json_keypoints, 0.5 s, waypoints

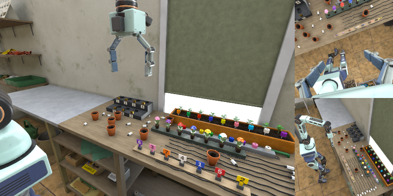R 354 -221 431, 0 0 -100, 0 -100 0, 138. Base. Camera -3 -537 516, 77 53 -35, 56 -83 -1
{"arm": {"points": [353.7, -221.0, 550.8, 354.2, -142.2, 430.7, 354.2, -300.2, 430.9]}, "base": [0.0, 0.0, 0.000]}

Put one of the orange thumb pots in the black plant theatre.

{"arm": {"points": [355.2, -221.4, 550.4, 355.2, -142.4, 430.4, 355.2, -300.4, 430.4]}, "base": [98.8, -42.0, 0.076]}
